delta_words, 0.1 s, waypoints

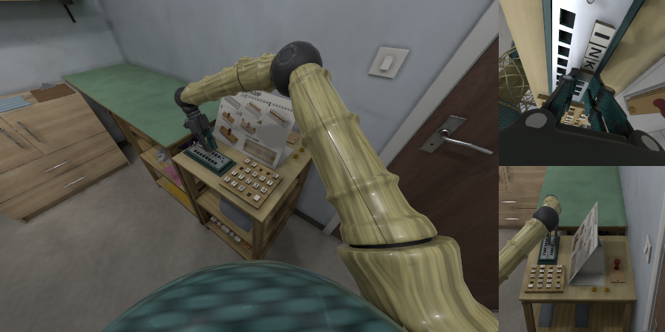R -188 504 625, 33 91 -26, 61 0 79, 21. Head -5 46. Camera 564, 0 71 70, 100 0 0

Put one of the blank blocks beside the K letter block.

R down 7 tipaway 0 close 10 E502500
